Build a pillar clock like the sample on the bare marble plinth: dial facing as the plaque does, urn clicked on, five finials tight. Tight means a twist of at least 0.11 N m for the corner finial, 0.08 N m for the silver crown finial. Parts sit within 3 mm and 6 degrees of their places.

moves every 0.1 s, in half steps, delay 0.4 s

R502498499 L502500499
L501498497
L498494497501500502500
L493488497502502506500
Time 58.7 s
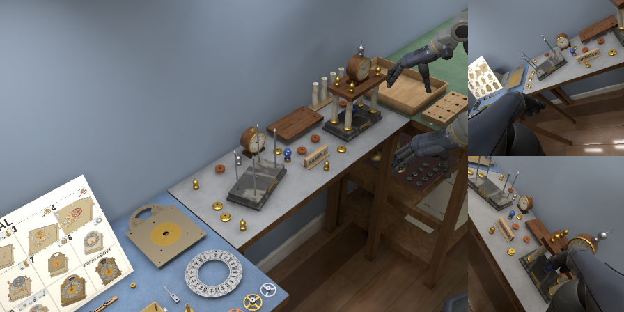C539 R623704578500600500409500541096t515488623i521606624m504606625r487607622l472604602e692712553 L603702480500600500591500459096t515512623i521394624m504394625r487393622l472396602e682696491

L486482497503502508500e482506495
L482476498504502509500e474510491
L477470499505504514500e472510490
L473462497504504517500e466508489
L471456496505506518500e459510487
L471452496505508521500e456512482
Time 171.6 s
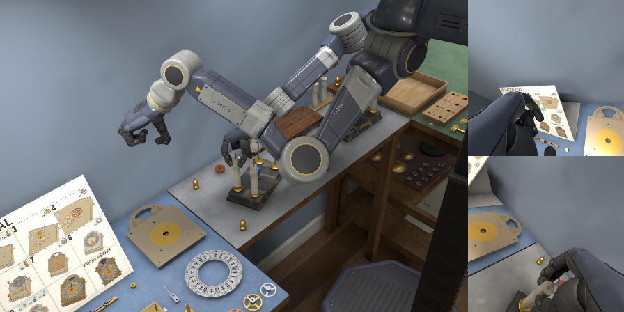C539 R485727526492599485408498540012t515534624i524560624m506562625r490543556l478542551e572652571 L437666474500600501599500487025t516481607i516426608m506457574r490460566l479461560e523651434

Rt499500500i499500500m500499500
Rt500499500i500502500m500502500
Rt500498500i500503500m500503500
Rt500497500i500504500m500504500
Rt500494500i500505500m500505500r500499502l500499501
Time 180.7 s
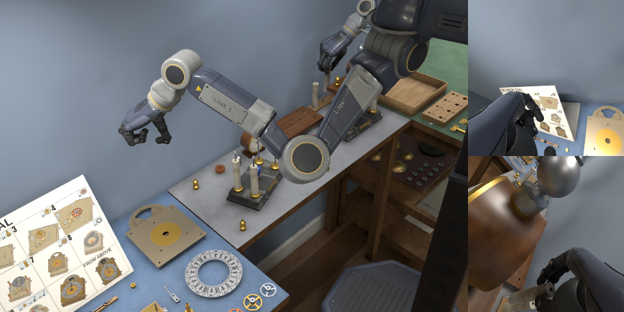C539 R569714633479597516417491445013t515532624i524560625m506561625r490542557l478541552e670644621 L437666474500600500599500487025t516481607i516426608m506457574r490460566l479461560e523651434

R443474415e422460534
R443478415e415474528
R442480412500502500500e417504516
R444480410500504500500e422534505
R447480410e422546496
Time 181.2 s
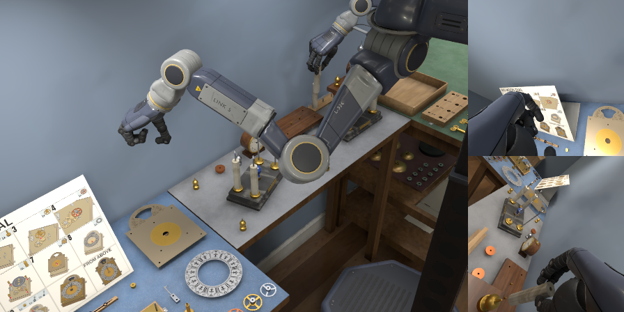C539 R556702611479597516417491444013t515532624i524560625m506561625r489542556l478542551e661630630 L437666474500600500599500487025t516481607i516426608m506457574r490460566l479461560e523651435

R448478412499502501500
R448478412499502501500
R448480412500504500500
R448480412
R448480412e399516465
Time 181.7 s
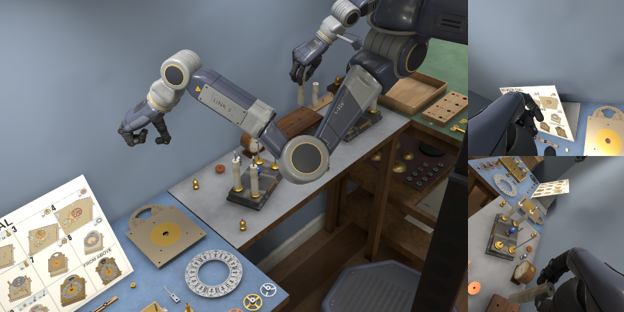C539 R539697586480597516417492445013t515532624i524560625m506561625r489542556l478542551e639633633 L437666474500600500599500487025t516481607i516426608m506457574r490460566l479461560e523651434

R450480416500502503500e403506460
R454478423e412502457
R465486438499502501500e432502462
R477500457
R491506478
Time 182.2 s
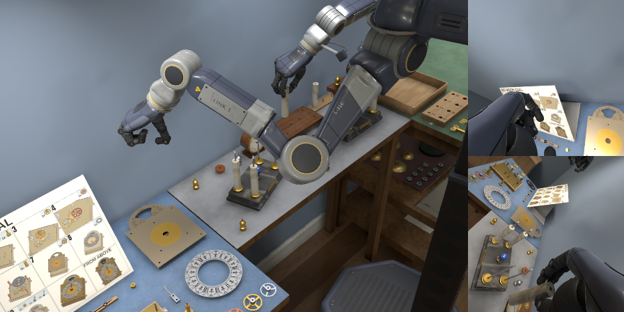C539 R524692562481597516416492447013t515532624i524560625m506561625r489542556l478542551e612642626 L437666474500600500599500487025t516481607i516426608m506457574r490460566l479461560e523651434

R498502493
hold
R504498501
hold
hold
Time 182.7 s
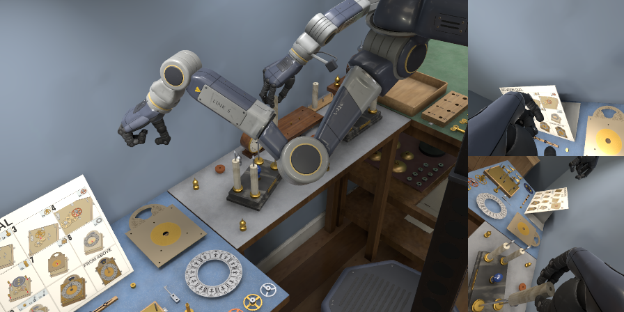C539 R516691549480597516415491448013t515532624i524560625m506561625r489542556l478542551e597644617 L437666474500600501599500487025t516481607i516426608m506457574r490460566l479461560e523651434

hold
hold
hold
R507504501
R508508500499500499500
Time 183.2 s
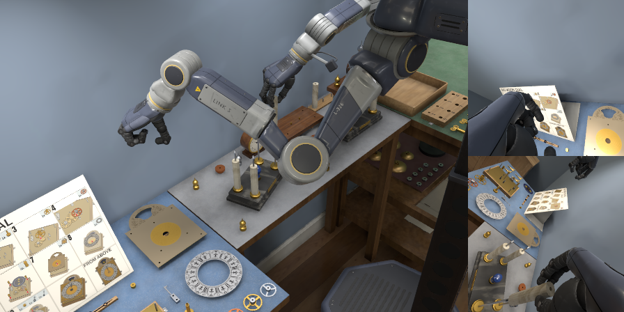C539 R516690549480597516415491448013t515532624i524560625m506561625r489542556l478542551e596644617 L437666474500600501599500487025t516481607i516426608m506457574r490460566l479461560e523651434

R507508498
R506508500
R506508500
R503508500
hold
hold
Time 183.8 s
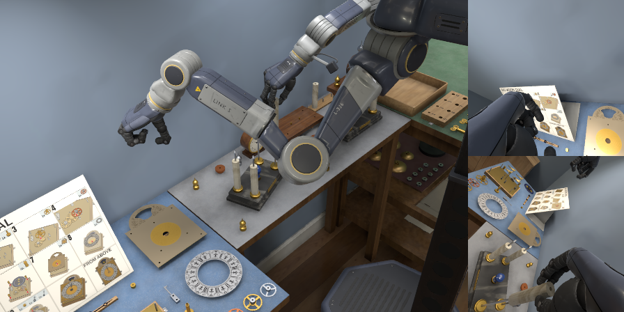C539 R517692549481597516415491448013t515532624i524560625m506561625r489542556l478542551e597645617 L437666474500600501599500487025t516481607i516426608m506457574r490460566l479461560e523651434

hold
R504500498
R504502498
R504506498
R504510501
R503512503497500500500
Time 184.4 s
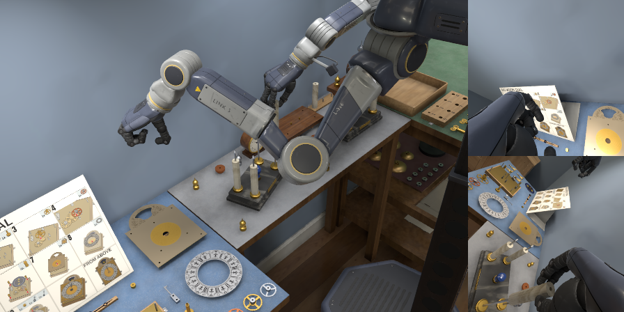C539 R517694549481597516415491448013t515532624i524560625m506561625r489542556l478542551e597646617 L437666474500600501599500487025t516481607i516426608m506457574r490460566l479461560e523651434

R502512507496500499500t501517494i498489496m500491496r500501500
R502506504
R501500501499500499500
R503498500
hold
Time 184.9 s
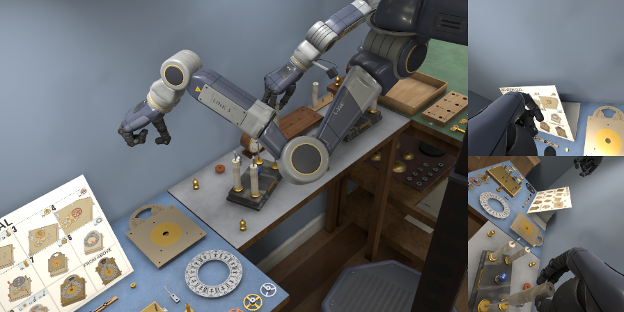C539 R517697549481597514415491448013t515532624i524560625m506561625r489542556l478542551e598647617 L437666474500600501599500487025t516481607i516426608m506457574r490460566l479461560e523651434

hold
R503506503
R502514504497500500500
R503522503
R504530501
R504540501e504514493
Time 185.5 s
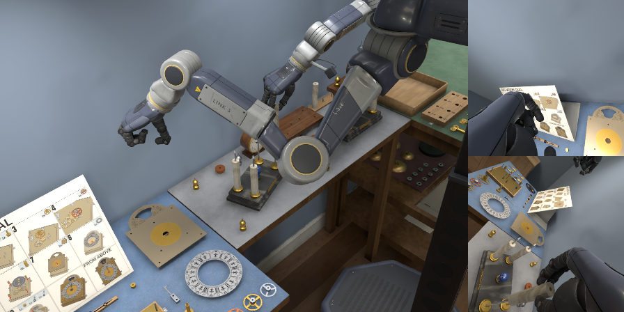C539 R517697549482597513415491448013t514532624i524560625m507561625r490543556l478542551e599648617 L437666474500600501599500487025t516481607i516426608m506457574r490460566l479461560e523651434

R503548500e504516490
R503558500
R504564501
R504564501
R501558501
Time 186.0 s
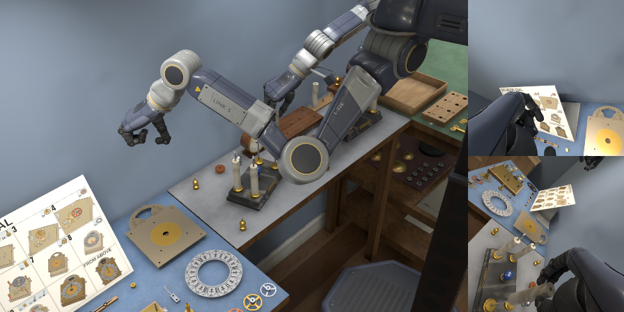C539 R516705550482598512415491449013t514532624i524559625m507561625r490543556l478542551e600651616 L437666474500600501599500487025t516481607i516426608m506457574r490460566l479461560e523651434

R504548501
R504538501t502518494
R504526501
R503516500e494500497
Re493496499
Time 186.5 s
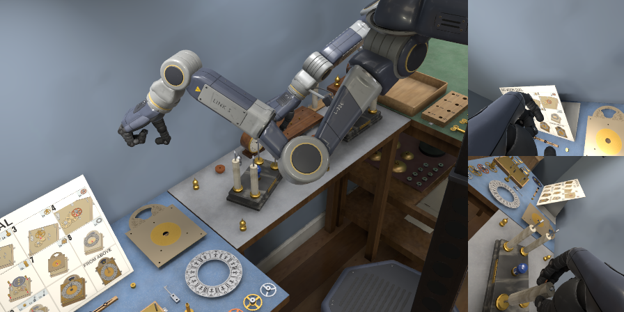C539 R516722550482598512415491449013t514532624i524559625m507561625r490543556l478542551e603659611 L437666474500600501599500487025t516481607i516426608m506457574r490460566l479461560e523651434

hold
R504500501
hold
Rt502514496i498492497m499493497
Rt501505499i499497499m500498499
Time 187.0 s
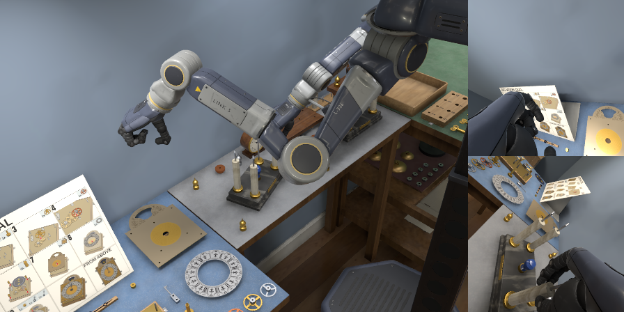C539 R516729550482598512415491449013t514532624i524559625m507561625r490543556l478542551e604662609 L437666474500600501599500487025t516481607i516426608m506457574r490460566l479461560e523651434

Rt500499500i500501500m500501500
Rt500498500i500502500m501502500
R501498501t500497500i500503500m500503500
Rt500496500i500504500m500504500
R503498500t500495500i500507500m500505500r500498503l501498503
Rr500499503l500499503
Rt501498500i499503500m500502500r500498506l500499504
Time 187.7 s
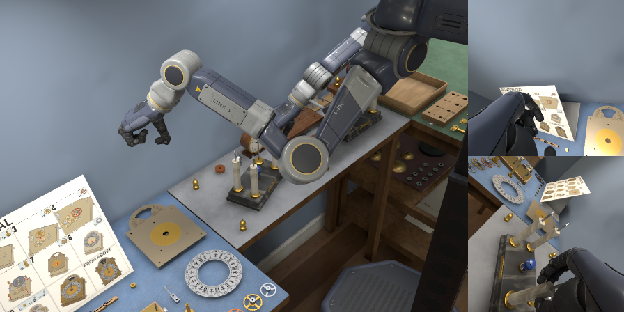C539 R517729550482598512415491449018t514530624i524562625m507564625r490543556l478542551e604662609 L437666474500600501599500487025t516481607i516426608m506457574r490460566l479461560e523651434

Rl500499502
Rl501498504
Rr500500502
R503496500r500500502l501499503
R503486500r500500502
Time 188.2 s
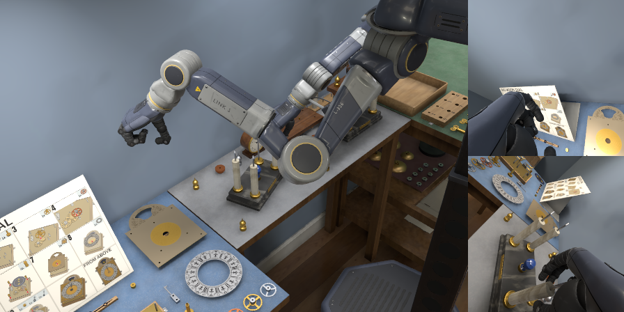C539 R516729550482598512415491449029t515525624i524569625m507569625r490541561l478541555e604662609 L437666474500600501599500487025t516481607i516426608m506457574r490460566l479461560e523651434

R503474500r500500502
R503466503
R502460504l500501501
R496450510500498500500
R492440523500494500500
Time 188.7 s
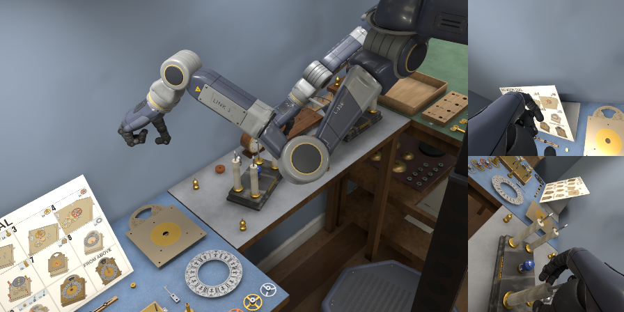C539 R516727550482598512415491449029t515525624i523569625m507569625r490540565l479539559e604661610 L437666474500600501599500487025t516481607i516426608m506457574r490460566l479461560e523651434

R502444551500490500500e502434548
R517456576499488499500
R532482589499488499500
R542508596500488497500
R547520597500488497500
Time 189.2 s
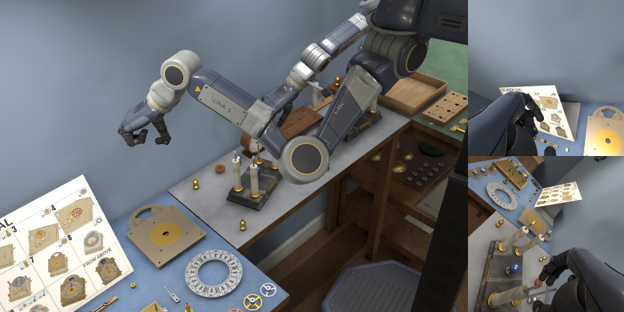C539 R515713554481598512416490446029t515525624i523569625m507569625r490541566l478539560e602654615 L437666474500600501599500487025t516481607i516426608m506457574r490460566l479461560e523651434

R545520596500488497500
R544520597501488496500
R541518597501488496500
R542516596498486496500
R542516596498486496500e555538493
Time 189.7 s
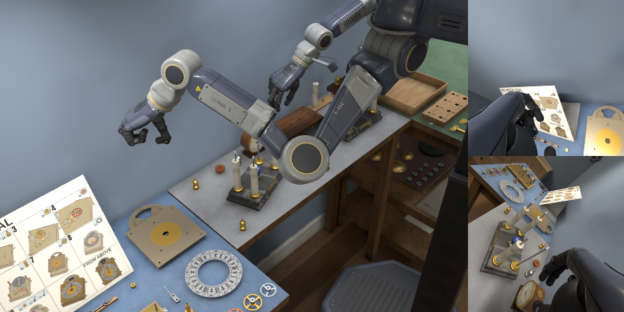C539 R525713579482598509423492437029t515525624i523569625m507569625r490541566l478539560e614637629 L437666474500600501599500487025t516481607i516426608m506457574r490460566l479461560e523651434

R544516597501488496500e538524494
R545518596503488497500e531520493
R552520591501490499500e531518493
R557522585503492500500e531516493
R562524584504496501500e535516491
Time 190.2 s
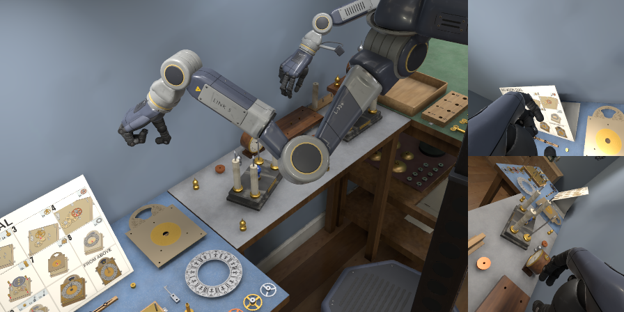C539 R536718606484599507431494428029t515525624i523569625m507569625r490541566l478539560e631642631 L437666474500600501599500487025t516481607i516426608m506457574r490460566l479461560e523651434

R566526579504498504500e534518490
R563528574503502506500e531518487
R554528566503502506500e521520486
R537530545504502504500e508516491
R522528523
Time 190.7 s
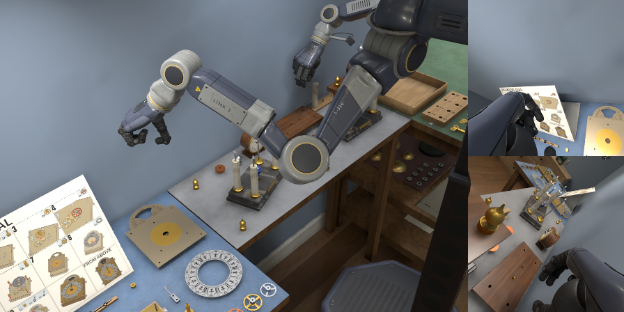C539 R551724631484598508436496424029t515525624i523569625m507569625r490541566l478539560e641647628 L437666474500600501599500487025t516481607i516426608m506457574r490460566l479461560e523651434

R509516508
hold
R501498499
hold
R503500500
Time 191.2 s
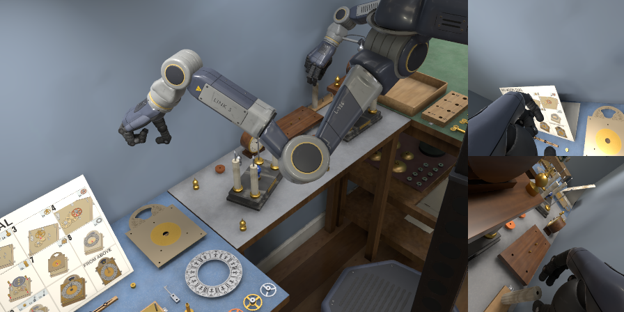C539 R561732644480597511435495424029t515525624i523569625m507569625r490541566l478539560e647652626 L437666474500600500599500487025t516481607i516426608m506457574r490460566l479461560e523651434

R503506500499502501500
R503516497
R501522499
R500524497
R501520499
R501514499
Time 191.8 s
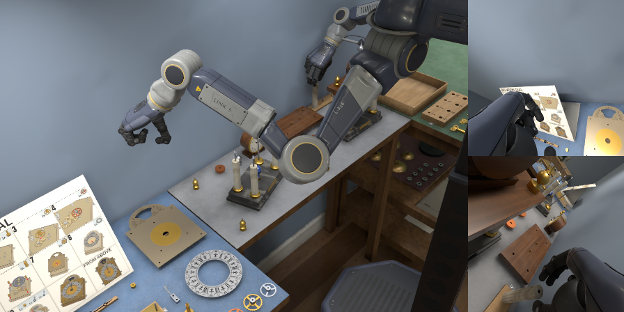C539 R561732644480597511434495425029t515525624i523569625m507569625r490541566l478539560e646653625 L437666474500600500599500487025t516481607i516426608m506457574r490460566l479461560e523651434

R503508500
hold
hold
hold
Rt500507500i500495500m500496500
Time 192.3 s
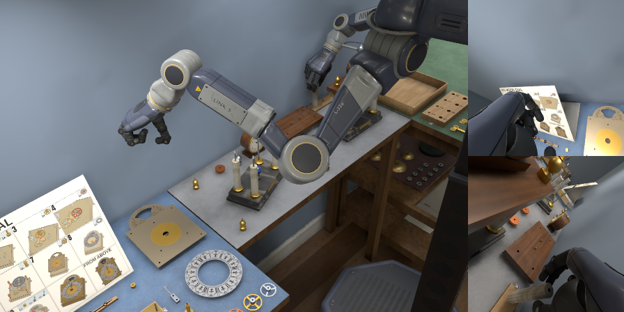C539 R561738644480597511434495425029t515525624i523569625m507569625r490541566l478539560e644656623 L437666474500600500599500487025t516481607i516426608m506457574r490460566l479461560e523651434

Rt500509500
Rt500504500i500495500m500495500
Rt500503500i500495500m500495500
Rt500498500
Rt500505499i500498499m499498499
Rt502519494i499493497m499494497r500500498l501500498
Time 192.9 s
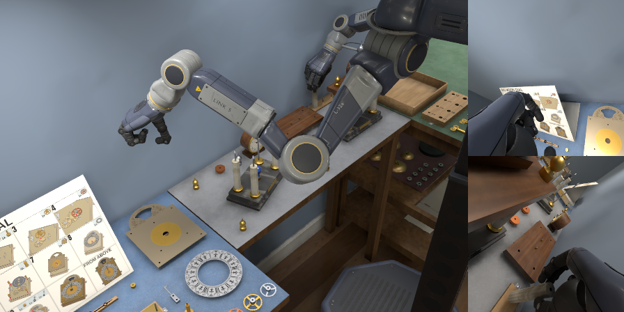C539 R561739644480597511434495425019t515531624i523564625m507566625r490541566l478539560e644656623 L437666474500600500599500487025t516481607i516426608m506457574r490460566l479461560e523651434

Rt504531487i498487495m499489494r500500497
R501492499t504532485i498485494m499486493l501500497
R501478499i497483494m499484493r500500497
R503468497t503529487r500500497l501500498
R500464494t502528487l500500498e509480511
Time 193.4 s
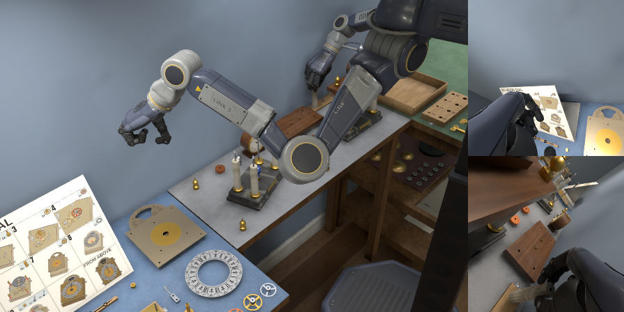C539 R561739644480597511434495425014t515533624i524562625m506563625r490541565l479539559e644656623 L437666474500600500599500487025t516481607i516426608m506457574r490460566l479461560e523651434

R488462484500498500500t502527488m501485493r500500497l500500498e502478513
R473460467500496500500t501524490i498485494m501487494l500500498e495480512
R461458448499494499500t501522491i498487495m501489495r500501497l500501498e485480513
R451454436t500520492i498488495l500501498e478476515
R443452432499498499500t500519493i498489496m500490496r500501498l500501498e472474515
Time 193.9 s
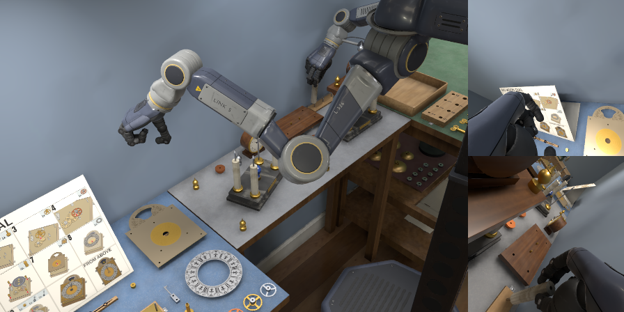C539 R560732643480597511434495425012t516535623i523561625m504562625r490540561l479540555e646653625 L437666474500600500599500487025t516481607i516426608m506457574r490460566l479461560e523651434

R442454427499502499500t500518494i498490497m500491496r500501498e464474516
R443456426500508500500l500501499e465472514
R444456425500512500500t501519493r500501499l500501499e464470513
R449458423499514501500r499502499e458464513
R451460417500518503500
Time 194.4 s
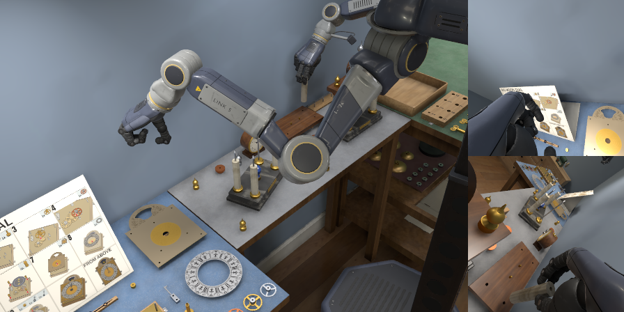C539 R547720627481598509436495423013t515533624i524561625m506562625r490541557l478541552e643647629 L437666474500600500599500487025t516481607i516426608m506457574r490460566l479461560e523651434

R454462417501522501500
R457464417500522503500
R458464415500520503500
R457464414500520503500e426472486
R452462416499520501500e435510479
